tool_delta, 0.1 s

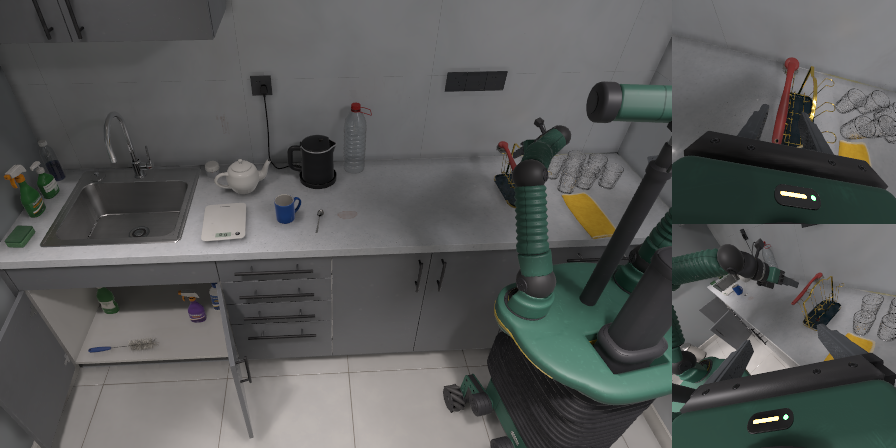R 1048 871 1285, -77 48 41, 53 14 84, 110. L 730 987 1534, -5 72 69, 100 1 7, 52. Base. Camera 2093, 0 66 75, 100 0 0

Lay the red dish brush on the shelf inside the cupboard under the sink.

R500500500500500500500 L493500517500500500496
